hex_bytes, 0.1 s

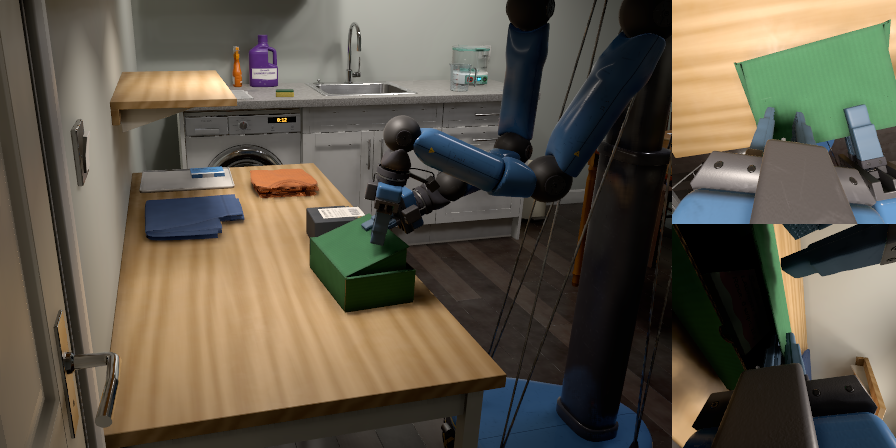R 84 510 1360, -86 39 -32, -37 -92 -14, 8. L 96 484 1253, -18 98 1, 8 0 100, 28. Base. Camera 626, 0 34 94, 100 -1 0

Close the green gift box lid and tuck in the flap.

800800800800800800FED803800842800800800B32800800800
